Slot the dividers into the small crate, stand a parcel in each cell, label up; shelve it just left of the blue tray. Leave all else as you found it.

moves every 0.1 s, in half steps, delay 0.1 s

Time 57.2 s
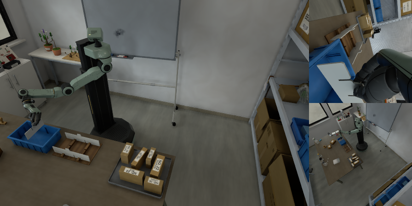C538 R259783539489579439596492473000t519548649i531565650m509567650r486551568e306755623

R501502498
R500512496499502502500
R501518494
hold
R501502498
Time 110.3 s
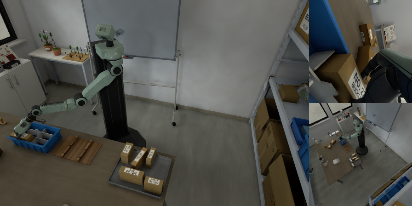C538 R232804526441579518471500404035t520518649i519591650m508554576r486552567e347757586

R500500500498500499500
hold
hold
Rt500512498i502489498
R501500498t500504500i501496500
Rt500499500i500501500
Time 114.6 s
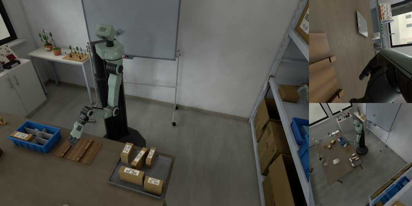C538 R350796503438579495508500400031t519521648i519591650m508552590r487548580e408797599

R605500482501484498500
R603500481501484498500
R603500481501484498500
R603498481498482499500
R605498482498482499500
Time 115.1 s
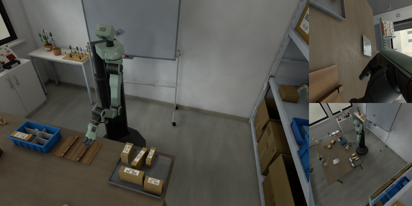C538 R382795497440579485524500403031t519521648i519591650m508552590r487548580e417799602

R605498482501482498500
R603498481501480498500
R603496481501480498500
R603496481501478498500
R603496481498478499500
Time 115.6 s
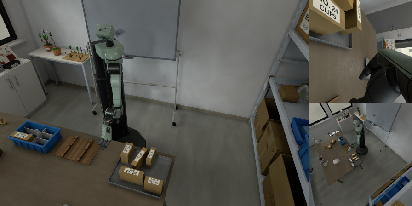C538 R411795492444579475542501409031t519521648i519591650m508552590r487548580e423798601

R603494481498478499500
R603492481501476498500
R601492480501474498500
R601492480499472497500
R601490480499472497500
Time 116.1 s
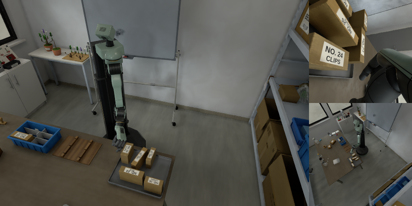C538 R440793486451579463561500421031t519521648i519591650m508552590r487548580e429797595

R601488480500472500500
R600488481500470500500
R600488481499470497500
R599490480499470497500
R590500482501472498500
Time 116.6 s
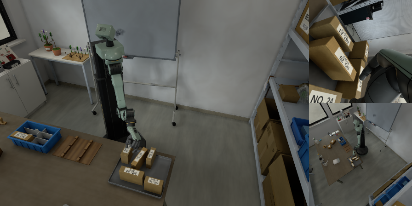C538 R465790481461579452579501438031t519521648i519591650m508552590r487548580e435794589

R578512484501476498500
R549526488498484499500
R520532494
R503524499499498497500
hold
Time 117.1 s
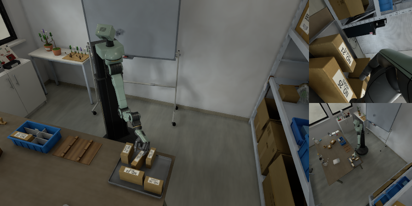C538 R480795478469579447587501450031t519521648i519591650m508552590r487548580e439792587

R498502499
hold
hold
hold
R501518503500498500500
R502538504
